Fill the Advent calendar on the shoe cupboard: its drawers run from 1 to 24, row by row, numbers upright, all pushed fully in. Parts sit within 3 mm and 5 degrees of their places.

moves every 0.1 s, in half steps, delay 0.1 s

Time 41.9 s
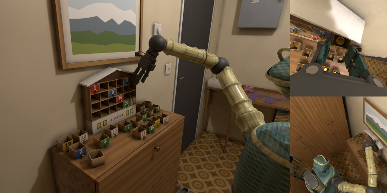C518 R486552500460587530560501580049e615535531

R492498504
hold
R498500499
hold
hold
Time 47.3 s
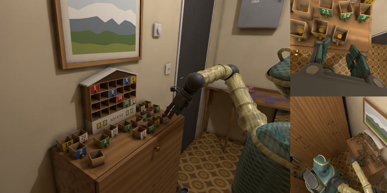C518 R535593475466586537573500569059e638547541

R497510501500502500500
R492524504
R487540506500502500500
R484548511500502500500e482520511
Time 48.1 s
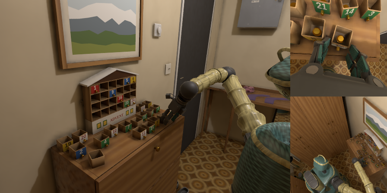C518 R530605479467587537574500567059e634551543

R492502504
hold
hold
hold
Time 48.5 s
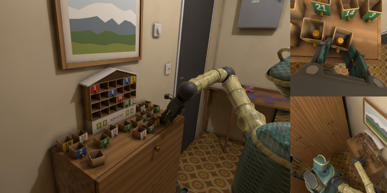C518 R529605480467587537574499567049e633551543

hold
R499488497
R496474499
R491454501501500503500
R481438506
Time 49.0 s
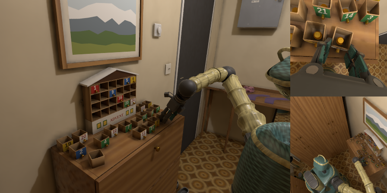C518 R529602480467587537574500567049e633550543

R463426511505498504500e490474486
R447422514506496506500e478472484
R436428516508496509500e474470483
R430430519508496509500e473468480
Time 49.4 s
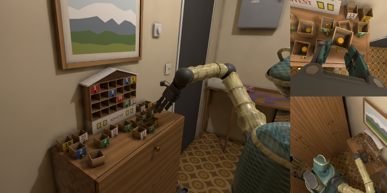C518 R520586483463584539573500568049e632545540

R427434522509496509500e471472480
R429436523509496509500e470476482
R436444521508496509500e472480484
R441454520506496508500e475482487
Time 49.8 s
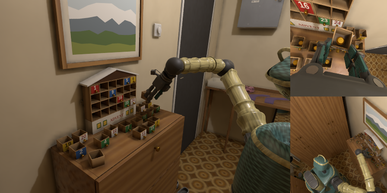C518 R505572488457580543571501570049e625539535

R449466519e478488491
R460478518504498506500
R472490514
R484496509
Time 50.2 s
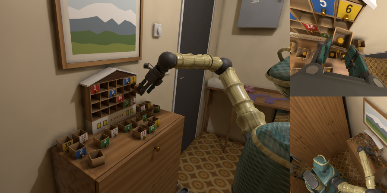C518 R495565492454577544570501571049e620536533

R492498504
hold
hold
hold
R497500501
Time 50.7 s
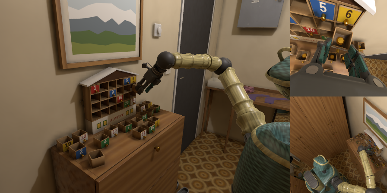C518 R493565493453576544570501572049e619535533

R494500504
R492502506
R492502506
R492502506
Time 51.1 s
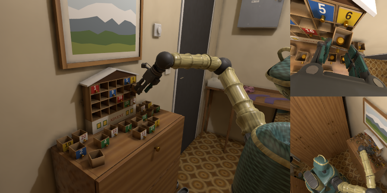C518 R492565494453577544570501572049e619536533

R492502504
R492504497
R494508494
R494508494
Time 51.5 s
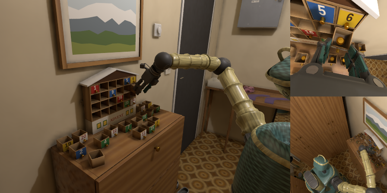C518 R490566495453576545570501571049e618536533

R494504498497496497500
R493500502496492494500
R491500503494490494500
R488498504494490494500
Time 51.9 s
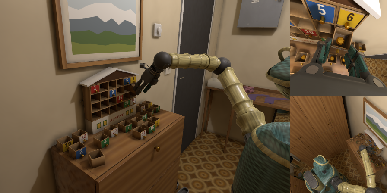C518 R490566495455578543569501572049e617535532

R488498504494490494500
R490498505494490494500e495516509
R490498505494488494500
R490498505494488494500
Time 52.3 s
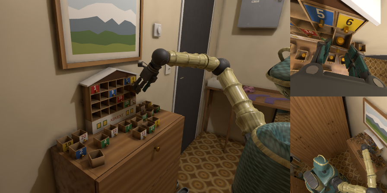C518 R489565497457582538566500575049e617537533

R492498506494490494500
R492498506493492496500
R491496508493492496500
R491496508495492496500
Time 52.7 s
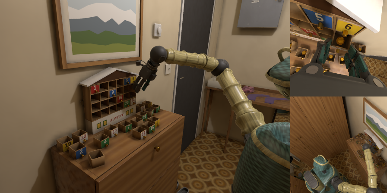C518 R488564498459585532561500579049e616538534

R490498505
R491500503
R490500505
R490500505
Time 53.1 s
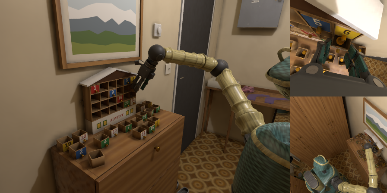C518 R486564500460587530560500580049e615539534

R493500502
R496500499500500500500
hold
hold
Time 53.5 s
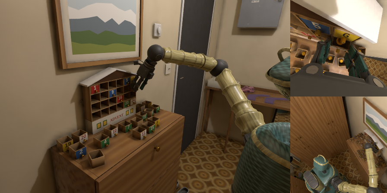C518 R485564501460587530560500580049e615538534

R498500499500500500512
hold
hold
hold
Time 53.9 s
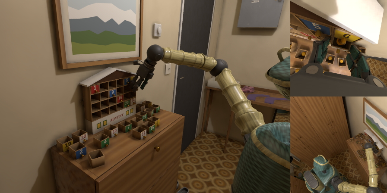C518 R485564501460587530560500580061e614538534

R508500494
R523504482
R531506477
R523506480e512508508
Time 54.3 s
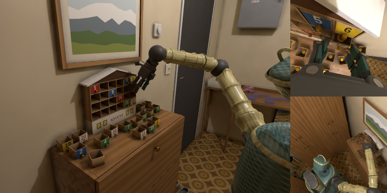C518 R488565499460586530560500580061e616538534

R510504489
R503502497
hold
hold
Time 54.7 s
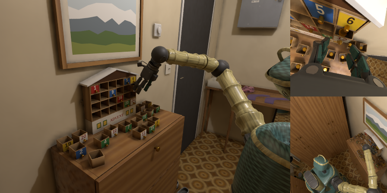C518 R491565497460586530560500580061e617539535

R498500499500498500468
hold
hold
hold
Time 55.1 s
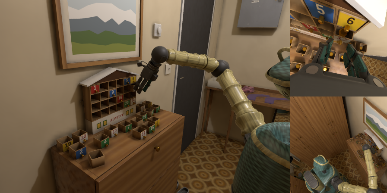C518 R490565497459586530559500581032e617539535

hold
hold
R497500501
R487500508
R476500515
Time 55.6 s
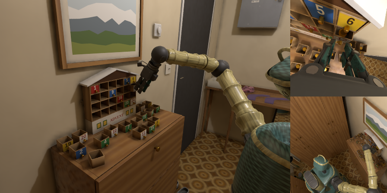C518 R490565497459586530559500581029e617539535

R472500520
R478500516
R486498510
R493498502
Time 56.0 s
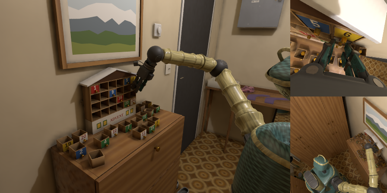C518 R485565501460587529559500581029e615539534

hold
hold
R505498497499500502500
R516500489
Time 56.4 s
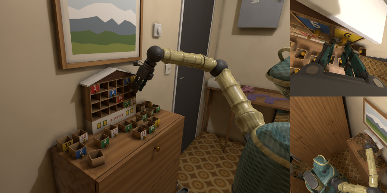C518 R485565501460587529559500580029e614539534

R538510481500498500500e525512513
R556520477502494501533e537524521
R566540486500488500500e555540531
R572558499500482500500e565558539
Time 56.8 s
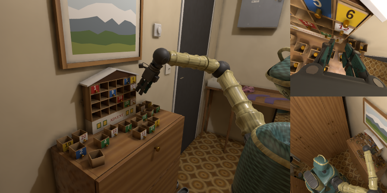C518 R494569497458586529557500582041e619541537

R574568506501480498500e570570542
R571568509499480497500e569574540
R561562508499482497500e561568531
R552554507500484500500e555564525
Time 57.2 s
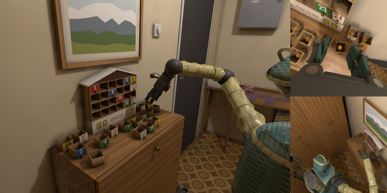C518 R509583499455586522544500590062e634555545

R545544504500488500500e544556519
R537534504499490497500
R523524501499494497500
R515514501501496498500
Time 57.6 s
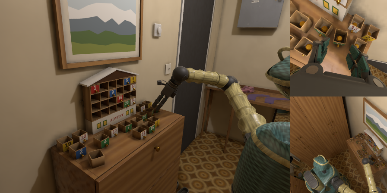C518 R518592500453586518536500593062e644568550

hold
hold
hold
R496512501
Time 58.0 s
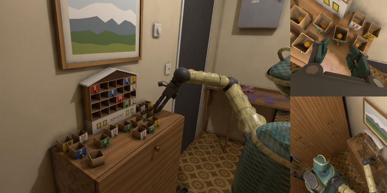C518 R519593500453587518535500594062e646570550

R491526501500498500500
R484540503
R479546506500498500500
R477540507500498500500
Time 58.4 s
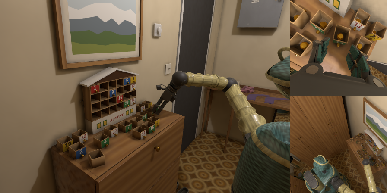C518 R517600501453587517534500594062e645571551

R475528506
R480514504
R486506504
hold
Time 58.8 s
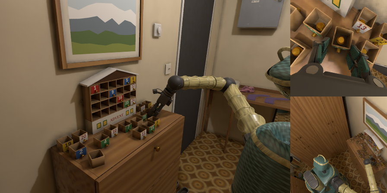C518 R512605502453587517534500594062e643571551

R498500499
R499498497500500500475
hold
R500498500
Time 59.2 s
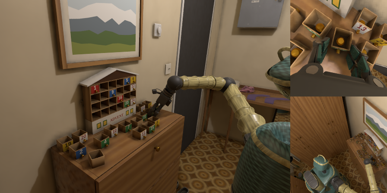C518 R511605503453587517534500594058e642571551

hold
hold
hold
R501488498
R501474498
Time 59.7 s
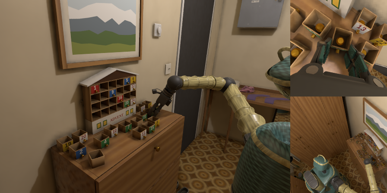C518 R511605503453587517534500594049e642571551

R499452497e495488496
R492436491
R475430473501506503500
R460436449503510505500
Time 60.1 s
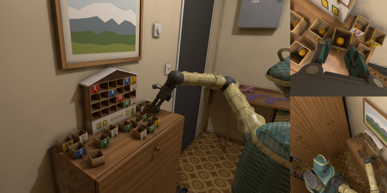C518 R511596502453587517534500594049e641568550

R447452432504514506500
R440470425504516506500e418424462
R437480424504516508500
R435484424502516507500
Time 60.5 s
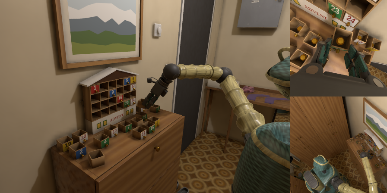C518 R501585489452585524543499590049e626551543

R437484422502516507500e413432444
R438484420504516508500e412438441
R437486422504516508500e412442435
R437484422504516508500e416444430
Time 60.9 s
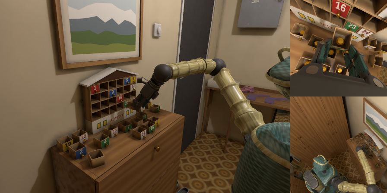C518 R487582473452582532554499584049e607536530

R437484422504516508500e417450426
R439486425504514508500e420456423
R442488434502514507500e429464428
R446488446503512505500e439474437
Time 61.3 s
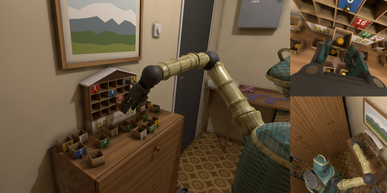C518 R473579456453579539564500577049e589524514

R451490465503508505500
R456494479501506504500
R470496494
R482498504
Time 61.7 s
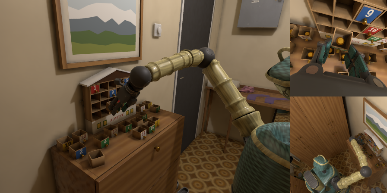C518 R463577447454577544570501572049e578520502

R492498506
hold
hold
hold
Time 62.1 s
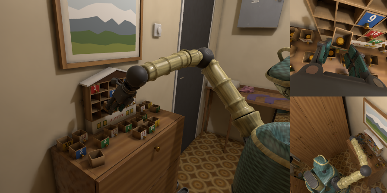C518 R460577448453577544570502572049e577520502

R500500500
hold
R500500500
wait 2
R499500502
R494498504
R491498508
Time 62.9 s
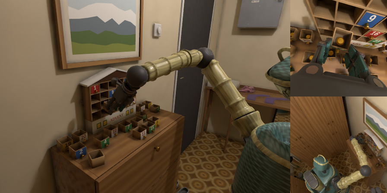C518 R460577448453577544570502572049e577520502

R491500508
R494500506e494508504
R492500504
R493504502
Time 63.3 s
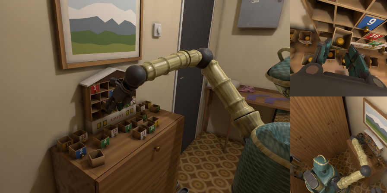C518 R458577450453577544570502572049e576521502

R495506496
R496506494
R495506496499500497500
R493502502496496494500
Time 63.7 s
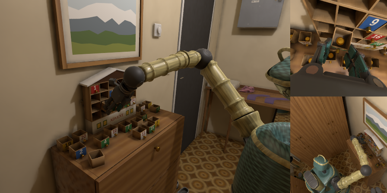C518 R457578450453577544570501571049e575522502

R492498506494492494500
R493498508494492494500
R494498504494492494500
R494498504496492494500
